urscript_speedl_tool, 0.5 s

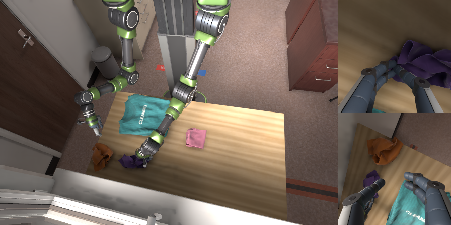R -542 1040 422, -4 98 -17, -31 15 94, 40, tips 0 -29 146, 12 28 147, -12 28 147. L -283 1223 290, 0 100 -1, -99 0 -13, 0, tips 0 6 147, 12 -5 148, -12 -4 148. Base. Camera 2022, -10 89 44, 99 11 0

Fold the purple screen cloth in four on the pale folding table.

speedl(in_tool([0.000, 0.000, 0.000, 0.00, 0.00, 0.00]), a=5) # right
rq_move(174) # right
set_thumb([0.000, 0.000, 0.000]) # right
set_index([0.000, 0.000, 0.000]) # right
set_middle([0.000, 0.000, 0.000]) # right
speedl(in_tool([-0.001, 0.001, -0.001, 0.00, 0.00, 0.00]), a=5) # left
rq_move(255) # left
set_thumb([0.000, -0.056, -0.041]) # left
set_index([0.000, 0.044, -0.030]) # left
set_middle([0.000, 0.045, -0.031]) # left
set_base([0.000, 0.000, 0.000])
